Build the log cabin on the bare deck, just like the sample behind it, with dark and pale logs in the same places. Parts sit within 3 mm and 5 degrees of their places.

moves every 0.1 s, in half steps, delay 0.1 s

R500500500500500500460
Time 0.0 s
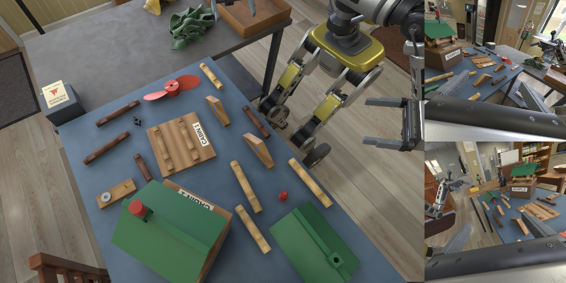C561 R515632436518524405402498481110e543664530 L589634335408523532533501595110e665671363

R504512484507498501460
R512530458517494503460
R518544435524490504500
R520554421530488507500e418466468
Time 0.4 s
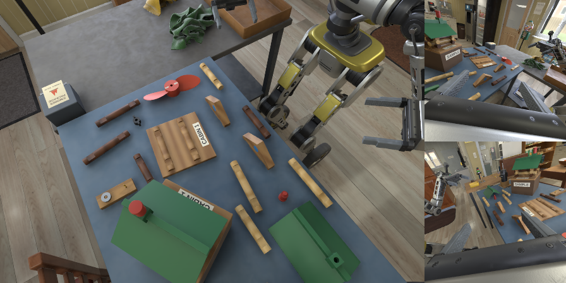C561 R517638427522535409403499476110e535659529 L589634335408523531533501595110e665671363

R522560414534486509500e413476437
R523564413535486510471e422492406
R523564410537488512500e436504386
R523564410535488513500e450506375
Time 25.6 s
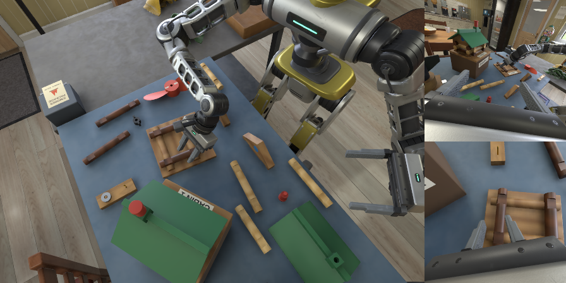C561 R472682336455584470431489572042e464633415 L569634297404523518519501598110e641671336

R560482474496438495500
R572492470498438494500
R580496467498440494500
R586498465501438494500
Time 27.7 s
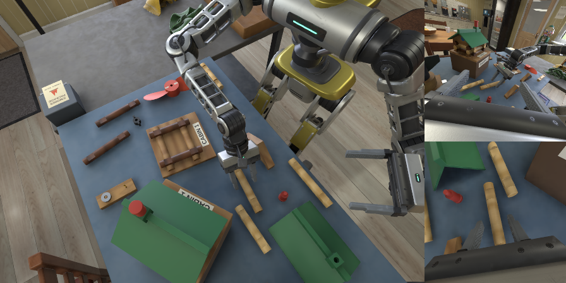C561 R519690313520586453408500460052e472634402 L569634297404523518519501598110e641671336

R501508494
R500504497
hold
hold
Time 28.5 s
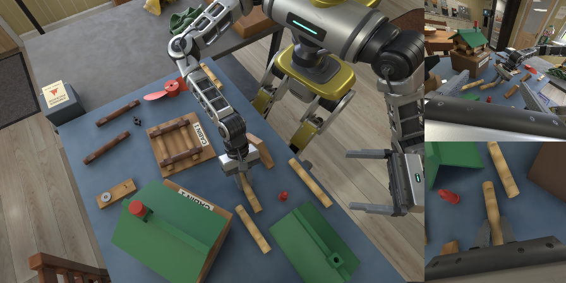C561 R519692312520586452408500461023e474636401 L569634297404523518519501598110e641671336

hold
hold
R494466505
R478436511
R444436526
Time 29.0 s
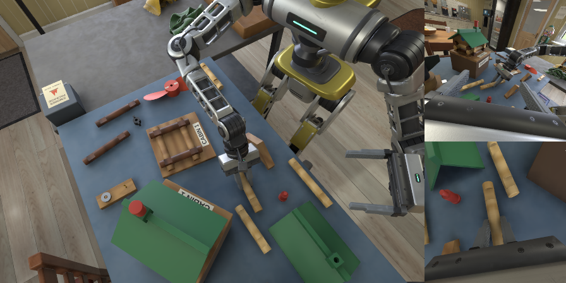C561 R519689312521586453408501461023e473635401 L569634297404523518519501598110e641671336

R413454541
R396472551
R393484553
R390490553
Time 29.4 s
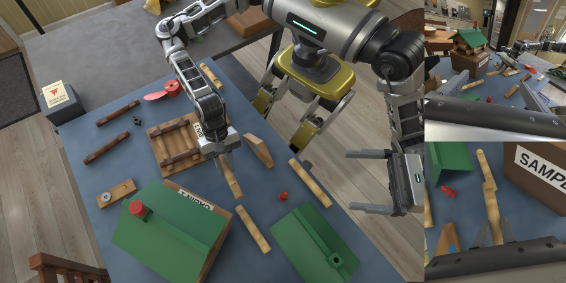C561 R502678321521586453408501461023e463629414 L569634297404523518519501598110e641671336

R390492553
R390494553e481486569
R390494553e485482561
R390494553e490490554
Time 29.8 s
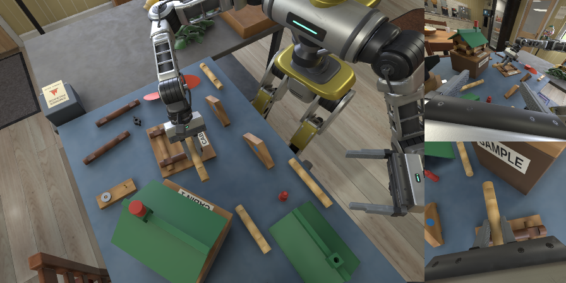C561 R477676333521586453408501461023e458626431 L569634297404523518519501598110e641671336

R395498552
R416508541
R442518530
R471516514
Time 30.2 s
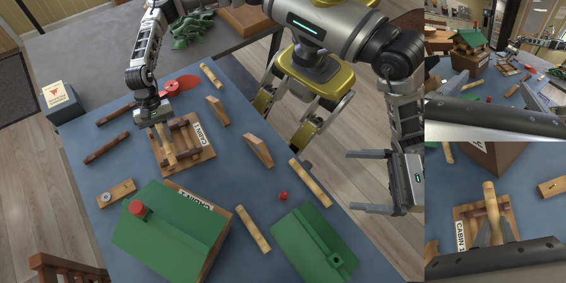C561 R455676344521586453408501460023e456625441 L569634297404523518519501598110e641671336

R491506504
hold
hold
R502514499
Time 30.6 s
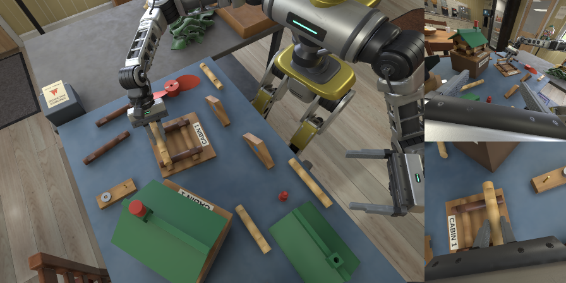C561 R451678346521586453408501461023e456626442 L569634297404523518519501598110e641671336

R502528499
R500530500
R500526500
R500518500
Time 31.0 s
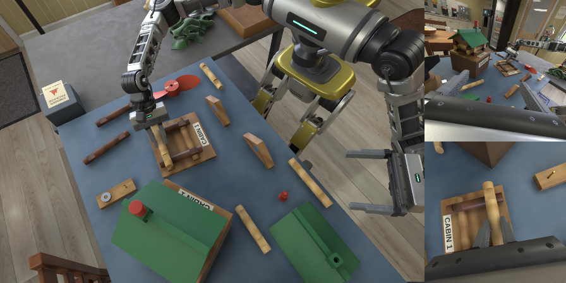C561 R451683346521586453408501461023e457628442 L569634297404523518519501598110e641671336

R500512500500498500500
R500508500
R500504500500500500519
hold
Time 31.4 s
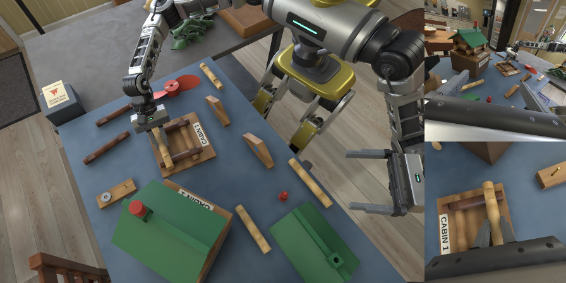C561 R451686346521586453408501460024e457629441 L569634297404523518519501598110e641671336

R500502500
hold
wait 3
L498500497498498501500
L495500489496496501500
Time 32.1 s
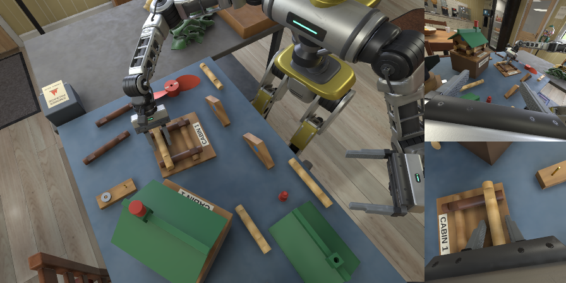C561 R451686346521586453408501460042e457629441 L569634297404523518518502598110e641671336

L490500483494494502500
L487500475491492501500e499498496
L484500467488488504500e501496494
L482500459484484505500e499498496
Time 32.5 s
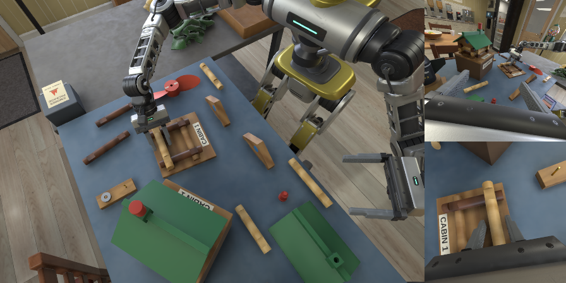C561 R451686346521586453408501460042e457629441 L567634293403522512514506599110e640671335

L480498453481482504500e497498492
L478498447477480502500e496498491
L476498440472478503500e496498491
L477496435468476504500e493498490
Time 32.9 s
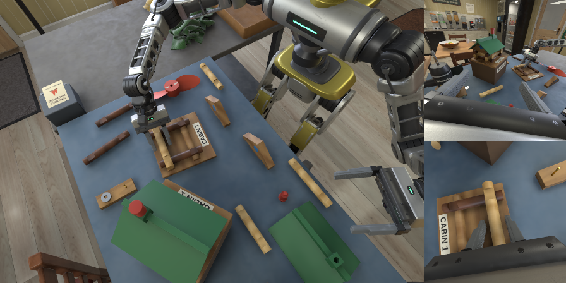C561 R451686346521586453408501460042e457629441 L563633283402520496501521598110e640670333

L479494431464474502500e493498490
L481490430457472499500e495496489
L482486429452472498500e493496488
L485480429448470496500e492496486
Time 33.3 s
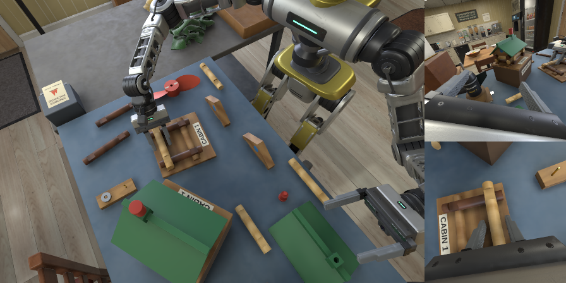C561 R451686346521586453408501460042e457629441 L558632268405515473482548586110e638670331

L488476432442470492500e492496486
L488468437437470492500e492496486
L490460445431468491500e492496486
L491452457426468487500e492496486
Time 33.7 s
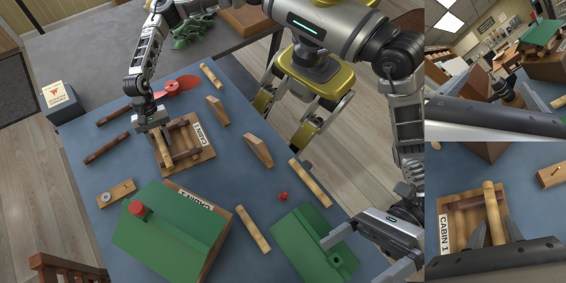C561 R451686346521586453408501460042e457629441 L554626252414501449470580552110e637669327

L487444472419470485500e491494484
L483440487417472484500e491494484
L478436507414474484500e490492483
L470432530408476483500e491490481
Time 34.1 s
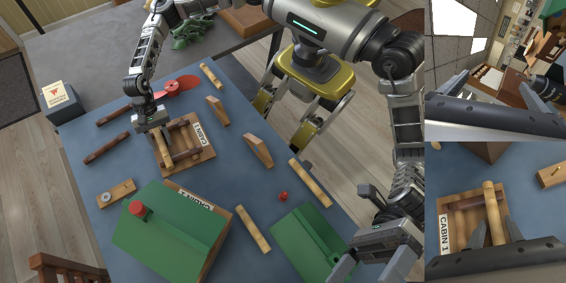C561 R451686346521586453408501460042e457629441 L551615246426473438474596489110e635667324

L463434552407478484500e492488479
L456444572408486486500e493486478
L449458589412494485500e495482476
L439474609410502482500e496480474
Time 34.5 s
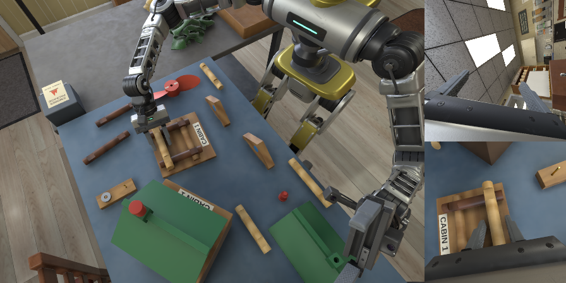C561 R451686346521586453408501460042e457629441 L544601256431443456491568427110e633665319

L438496615411506480500e496478474
L439522616409508477500e497476472
L442548614398504476500e497472472
L450570598387494478500e497470472
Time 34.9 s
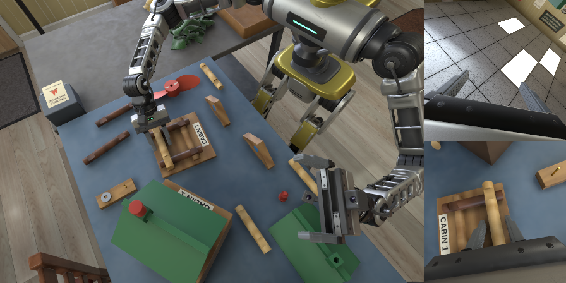C561 R452686346521586453408501460042e457629441 L528601284420441508494496400110e631659312

L462576567385486485500e497472472
L473570537392484495500e497474475
L481560519401486503500e496474478
L487556509406488507500e499476481
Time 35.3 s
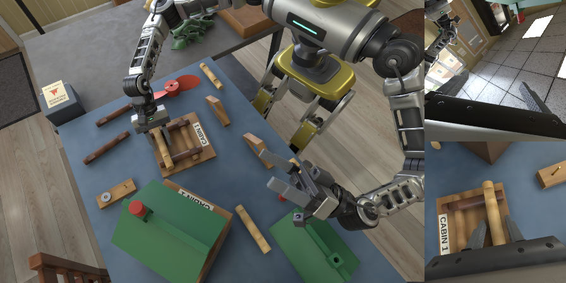C561 R452686346521586453408501460042e457629441 L521617297413469538500423437110e630653307

L491558504410492506500e498478484
L496558501413496507500e499478486
L499558496414500508500e501480487
L504558492419504507500e501480487
